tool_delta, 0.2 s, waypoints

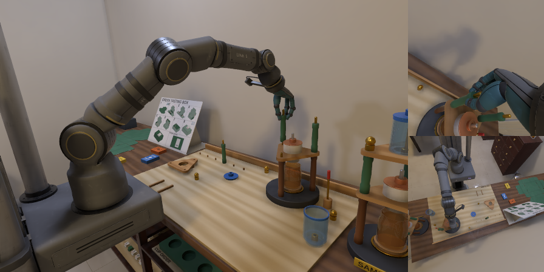R 258 214 850, -1 100 1, 89 1 46, 12, tips 13 24 104, 18 49 106, 4 49 105. Base. Camera 492, -2 30 95, 100 8 0

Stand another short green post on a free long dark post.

R500500507500500500488t501511497i500492498m500495498 B500500500
